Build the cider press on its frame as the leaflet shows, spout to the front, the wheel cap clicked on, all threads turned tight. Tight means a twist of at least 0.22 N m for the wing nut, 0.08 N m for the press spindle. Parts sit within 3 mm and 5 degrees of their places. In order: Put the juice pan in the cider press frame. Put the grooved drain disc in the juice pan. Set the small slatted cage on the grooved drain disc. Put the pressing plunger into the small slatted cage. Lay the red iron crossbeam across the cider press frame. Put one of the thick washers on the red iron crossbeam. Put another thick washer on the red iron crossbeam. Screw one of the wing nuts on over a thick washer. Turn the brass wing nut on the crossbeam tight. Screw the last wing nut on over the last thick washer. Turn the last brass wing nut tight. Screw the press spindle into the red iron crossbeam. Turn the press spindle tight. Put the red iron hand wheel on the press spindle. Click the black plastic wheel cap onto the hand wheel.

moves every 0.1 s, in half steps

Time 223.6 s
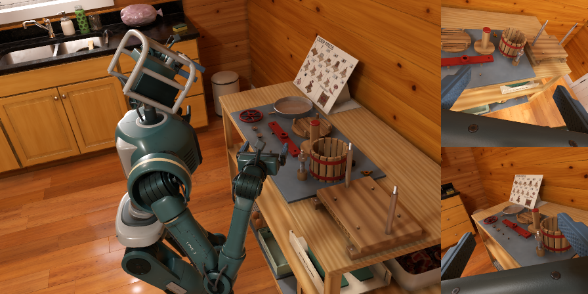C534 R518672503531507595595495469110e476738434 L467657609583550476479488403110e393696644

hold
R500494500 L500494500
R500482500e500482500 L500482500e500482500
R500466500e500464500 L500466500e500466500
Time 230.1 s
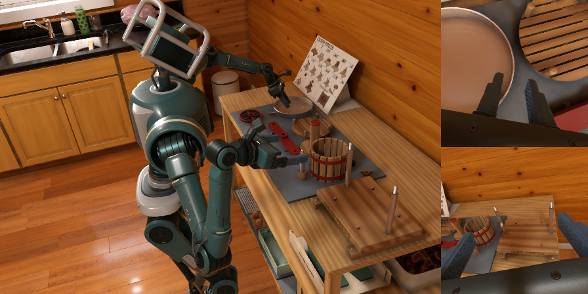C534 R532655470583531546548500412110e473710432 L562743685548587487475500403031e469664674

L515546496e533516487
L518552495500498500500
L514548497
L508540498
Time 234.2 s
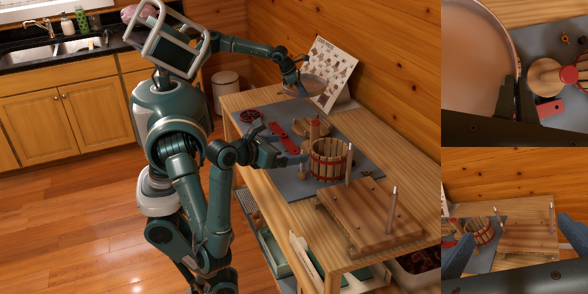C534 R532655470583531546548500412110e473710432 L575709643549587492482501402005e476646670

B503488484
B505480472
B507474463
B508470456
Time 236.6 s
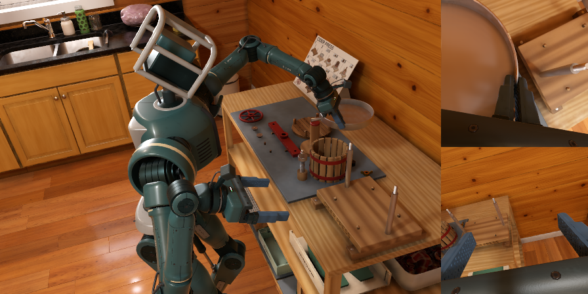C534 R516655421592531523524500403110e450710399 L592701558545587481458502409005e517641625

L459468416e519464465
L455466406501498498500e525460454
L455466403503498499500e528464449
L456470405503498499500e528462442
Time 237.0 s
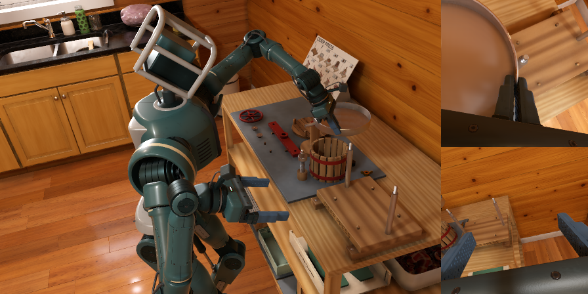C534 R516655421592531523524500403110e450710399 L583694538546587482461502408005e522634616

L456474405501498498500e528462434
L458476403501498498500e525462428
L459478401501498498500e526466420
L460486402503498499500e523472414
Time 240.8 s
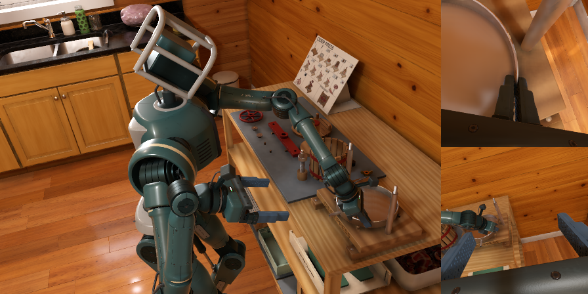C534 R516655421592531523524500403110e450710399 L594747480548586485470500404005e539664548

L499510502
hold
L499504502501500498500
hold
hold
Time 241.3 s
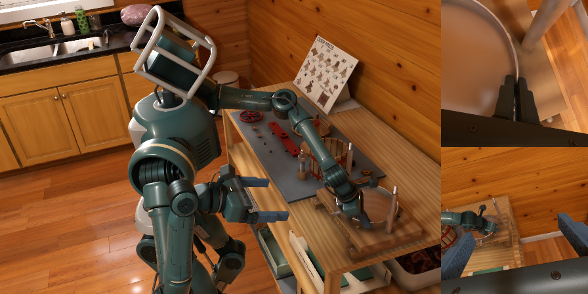C534 R516655421592531523524500403110e450711399 L594747479549586485470500404005e538664548

L500506500500500500516
hold
hold
hold
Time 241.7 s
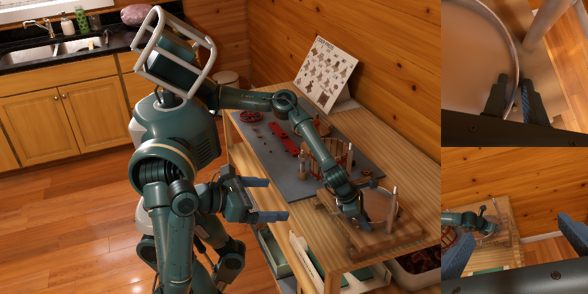C534 R516655421592531523524500403110e450711399 L594748480548586485470500404021e538665548

hold
hold
hold
Le502520511
Le501534523
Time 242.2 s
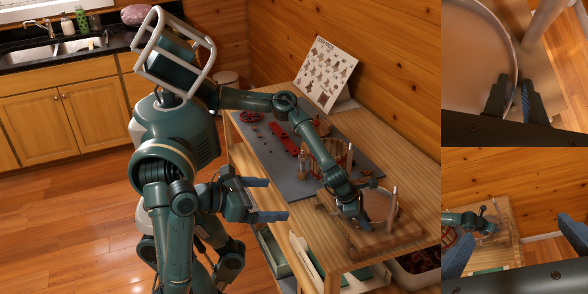C534 R516655421592531523524500403110e450710399 L594748479548586485470500405021e539666549

L501502503e500540524
Le500538514
Le497538515
L502500501
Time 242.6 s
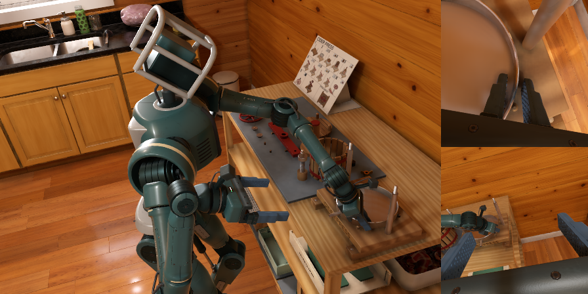C534 R516655421592531523524500403110e450711399 L594748479548586485471500404021e538675553

Le498516506
L500500500
hold
hold
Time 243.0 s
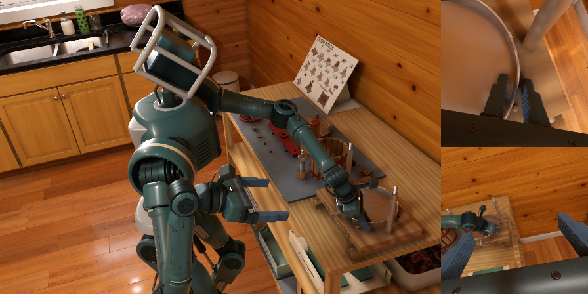C534 R516655421592531523524500403110e450710399 L594748480549586485470500404021e538677553

L500478500
L498458503500500500514
L489446524
L479448549
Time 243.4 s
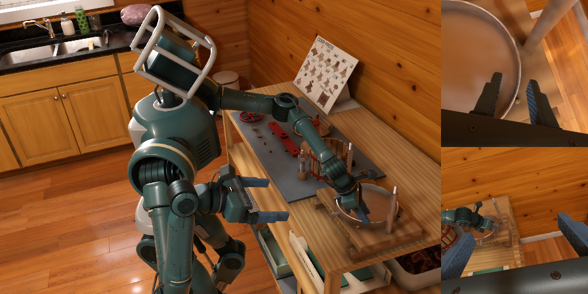C534 R516655421592531523524500403110e450710399 L593739483549586485470500404035e540672557

L474454577500502500500
L470462593500504500500
L470468603500504500500
L470474608500504500500e487472617
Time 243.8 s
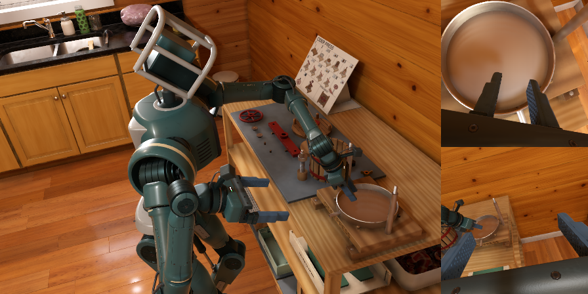C534 R516655421592531523524500403110e450711399 L587731502549586484468500405035e541666579

L473480610500504500500e479472612
L476482609500504500500
L477484608500504500500
L477484611500504500500
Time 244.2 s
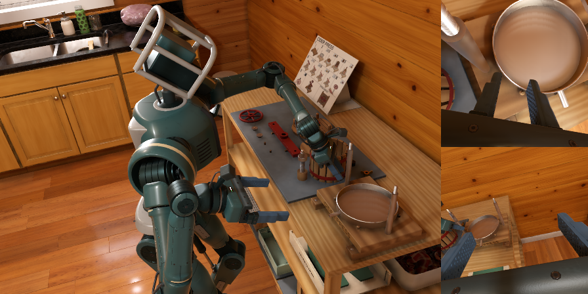C534 R516655421592531523524500403110e450711399 L582727525549585482465500406035e535661603

L477486611500504500500
L479486612500504500500e431486596
L481488608500506500500e427486588
L481486608500506500500
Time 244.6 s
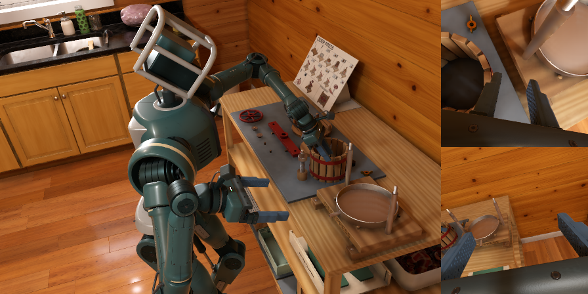C534 R516655421592531523524500403110e450711399 L578724548549585480462500408035e521659624

L480488610
L482486611500504500500
L484488608500506500500
L483488610500506500500
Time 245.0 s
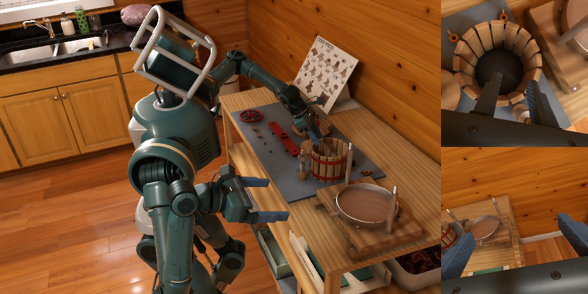C534 R516655421592531523524500403110e450711399 L574721572549585478459500409035e501659639

L486490609500506500500
L486494612500504500500
L486498612500504500500
L488502609500506500500
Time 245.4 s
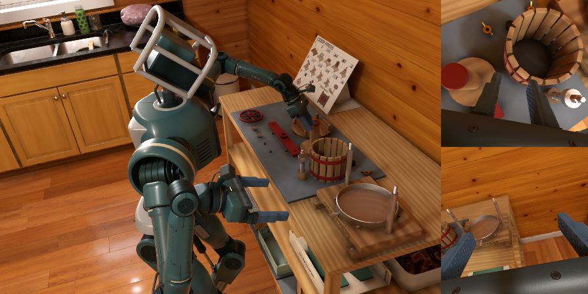C534 R516655421592531523524500403110e450711399 L571720595548584476456500410035e482661646

L491506601
L493512595500504500500
L495518581500504500500e467510502
L498522577499504497500
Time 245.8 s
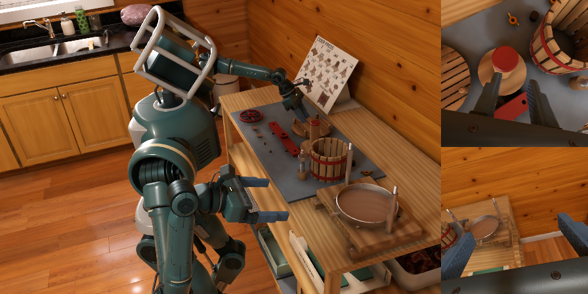C534 R516655421592531523524500403110e450711399 L570722613547584474453499412035e472662648

L500532580
L504546590500502500500
L506558587500504500500
L508558576
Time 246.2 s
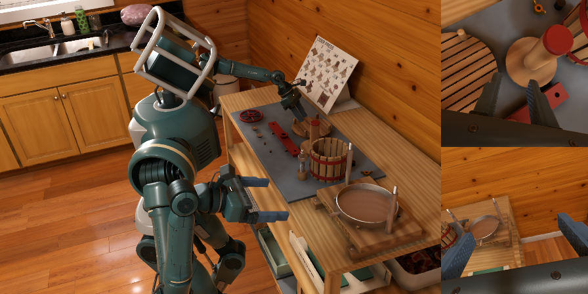C534 R516655421592531523524500403110e450710399 L571733632547584473451499413035e472663648

L506546558501502498500
L505530535
L502516518
hold
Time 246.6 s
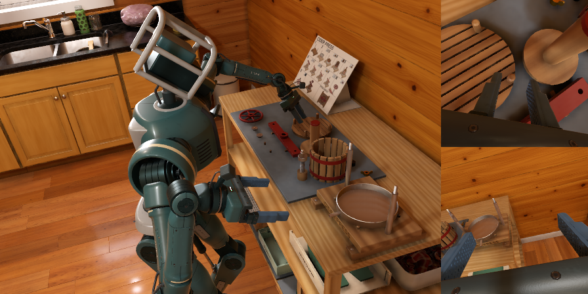C534 R516655421592531523524500403110e450710399 L572738639548584473451500413035e476663647

hold
hold
hold
L508514496
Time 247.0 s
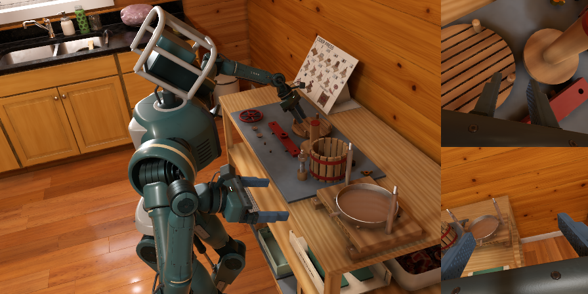C534 R516655421592531523524500403110e450710399 L572739639548584473451500413035e476663647

L513530492
L518542491
L517548492500502500500
L515544493
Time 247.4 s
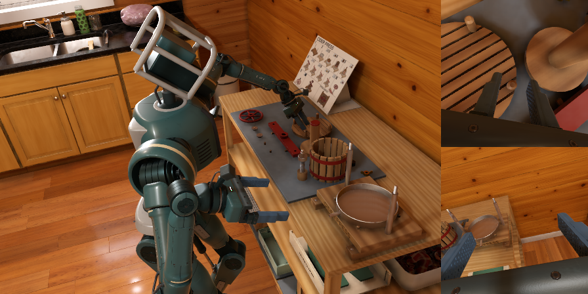C534 R516655421592531523524500403110e450710399 L575748637547584472450500414035e483663646

L509536497
L506532499
L502528501
L500518500e513498495
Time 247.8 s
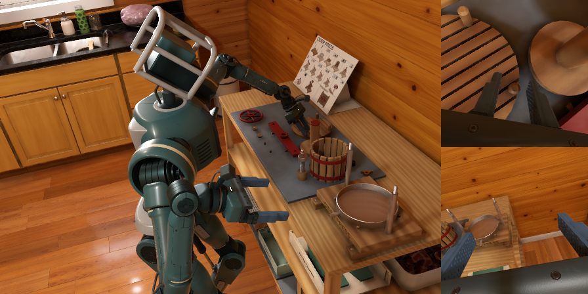C534 R516655421592531523524500403110e450710399 L576754637547584472450500414035e488664644

hold
hold
L498500499500500500466
L500500500
